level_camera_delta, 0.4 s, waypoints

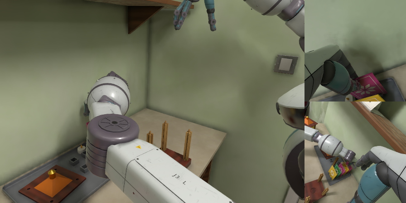R 175 14 875, 0 100 0, -100 0 -4, 119, tips 21 -14 152, 30 130 154, 6 130 155. L -261 473 910, -5 100 2, 92 5 -39, 0, tips 21 -49 154, 24 -70 155, 9 -55 93. Base. Camera 1411, 2 37 93, 100 -4 0

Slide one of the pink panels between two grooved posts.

R500500500t500500500i500500500 L500485500t501487495i502513495m500500494 B500500500
